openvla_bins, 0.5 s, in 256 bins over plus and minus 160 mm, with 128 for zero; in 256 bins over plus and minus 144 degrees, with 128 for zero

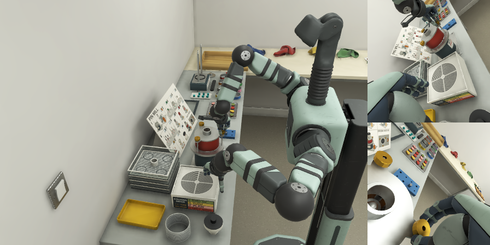R 192 45 1557, 6 83 55, 44 -52 73, 21, tips 13 22 104, 20 55 105, 5 55 105, -8 34 55. L 121 217 1159, 5 83 55, 31 51 -80, 81, tips 13 11 103, 18 -89 104, 3 -90 105, -11 -90 102. Base. Camera 1118, -5 -83 -55

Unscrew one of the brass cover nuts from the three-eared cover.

127 127 130 125 88 101 13 128 133 126 128 124 127 127 124 126 128 128 126 128 128 128 128 128 128 255 128 128 128 128 128 128 128 128 128 128 128 128 128 128 128
